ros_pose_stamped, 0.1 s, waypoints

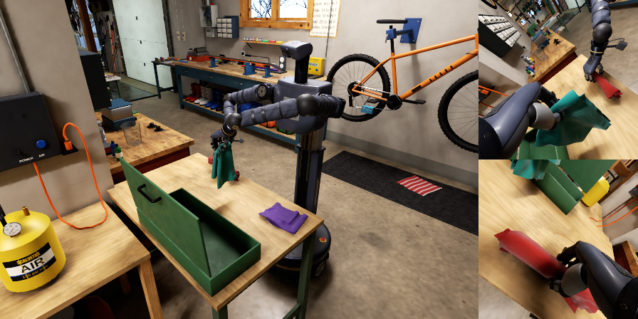R 400 -290 54, 2 0 -100, 99 13 2, 29, tips 17 25 124, 21 70 126, 4 69 125, -13 67 122, -27 66 109. L 561 -80 302, 0 -10 -99, 0 99 -10, 0, tips 17 -42 123, 21 -57 126, 4 -54 125, -13 -49 121, -28 -50 110. Base. Camera 1371 953 926, -59 -66 -46, -74 68 -2
right_pose: {position: {x: 0.4004, y: -0.2903, z: 0.0545}, orientation: {x: 0.658, y: 0.753, z: 0.007, w: 0.007}}
right_gripper: {position: 0.0292}
right_thumb: {thumb_x: 0.0166, thumb_y: 0.0255, thumb_z: 0.1239}
right_index: {index_x: 0.0209, index_y: 0.0704, index_z: 0.1255}
right_middle: {middle_x: 0.0036, middle_y: 0.0690, middle_z: 0.1247}
right_ring: {ring_x: -0.0131, ring_y: 0.0667, ring_z: 0.1222}
right_little: {little_x: -0.0274, little_y: 0.0665, little_z: 0.1094}
left_pose: {position: {x: 0.5607, y: -0.0805, z: 0.3024}, orientation: {x: 0.000, y: -0.999, z: 0.052, w: 0.000}}
left_gripper: {position: 0.0000}
left_thumb: {thumb_x: 0.0167, thumb_y: -0.0424, thumb_z: 0.1226}
left_index: {index_x: 0.0206, index_y: -0.0566, index_z: 0.1257}
left_middle: {middle_x: 0.0040, middle_y: -0.0542, middle_z: 0.1254}
left_ring: {ring_x: -0.0128, ring_y: -0.0486, ring_z: 0.1213}
left_little: {little_x: -0.0278, little_y: -0.0502, little_z: 0.1096}
base: {forward: 0.0000, left: 0.0000, turn_left: 0.000}

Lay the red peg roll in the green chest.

right_pose: {position: {x: 0.4014, y: -0.2910, z: 0.0679}, orientation: {x: 0.659, y: 0.752, z: 0.008, w: 0.007}}
right_gripper: {position: 0.0148}
right_thumb: {thumb_x: 0.0167, thumb_y: 0.0432, thumb_z: 0.1188}
right_index: {index_x: 0.0207, index_y: 0.0587, index_z: 0.1226}
right_middle: {middle_x: 0.0038, middle_y: 0.0646, middle_z: 0.1234}
right_ring: {ring_x: -0.0126, ring_y: 0.0646, ring_z: 0.1220}
right_little: {little_x: -0.0273, little_y: 0.0669, little_z: 0.1094}
left_pose: {position: {x: 0.5606, y: -0.0803, z: 0.3026}, orientation: {x: 0.000, y: -0.999, z: 0.052, w: 0.000}}
left_thumb: {thumb_x: 0.0187, thumb_y: -0.0642, thumb_z: 0.1124}
left_index: {index_x: 0.0204, index_y: -0.0400, index_z: 0.1187}
left_middle: {middle_x: 0.0046, middle_y: -0.0454, middle_z: 0.1209}
left_ring: {ring_x: -0.0128, ring_y: -0.0485, ring_z: 0.1213}
